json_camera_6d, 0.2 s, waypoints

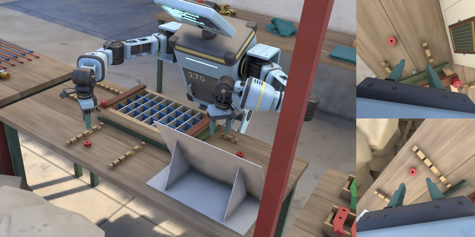R -382 15 1624, -5 86 51, -38 -49 78, 54. L 171 55 1597, -5 86 51, -96 10 -27, 54. Base. Camera 960, 5 -86 -51
{"right": {"position": [-0.382, 0.015, 1.624], "rotation": [-0.922, 0.156, -0.355, -0.384, -0.487, 0.784], "gripper": 0.054}, "left": {"position": [0.171, 0.055, 1.597], "rotation": [0.283, 0.502, -0.817, -0.958, 0.102, -0.270], "gripper": 0.054}, "base": [0.000, 0.000, 0.000]}

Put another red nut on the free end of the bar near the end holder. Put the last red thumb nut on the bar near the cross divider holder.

{"right": {"position": [-0.386, 0.046, 1.630], "rotation": [-0.923, 0.148, -0.355, -0.381, -0.487, 0.786], "gripper": 0.054}, "left": {"position": [0.203, 0.057, 1.598], "rotation": [0.544, 0.453, -0.707, -0.838, 0.241, -0.490], "gripper": 0.054}, "base": [0.000, 0.000, 0.000]}
